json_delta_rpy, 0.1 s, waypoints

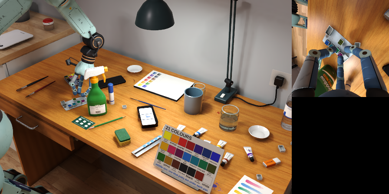R 391 -108 796, -39 11 -91, 88 -26 -41, 23, tips 0 -19 147, 17 10 147, -17 10 146. Base. Camera -486 -1078 1615, 68 47 -56, 56 -83 -1

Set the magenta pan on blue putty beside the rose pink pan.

{"arm": {"position": {"x": -8.0, "y": -12.7, "z": -7.4}, "rotation": {"roll": 0.0, "pitch": 0.0, "yaw": -6.0}, "grip": 0.17, "thumb": {"thumb_x": 0.0, "thumb_y": -0.1, "thumb_z": 0.0}, "index": {"index_x": 0.0, "index_y": -0.3, "index_z": -0.5}, "middle": {"middle_x": -0.5, "middle_y": 0.5, "middle_z": 0.3}}, "base": {"forward": 0.3, "left": 0.1, "turn_left": 0.0}}
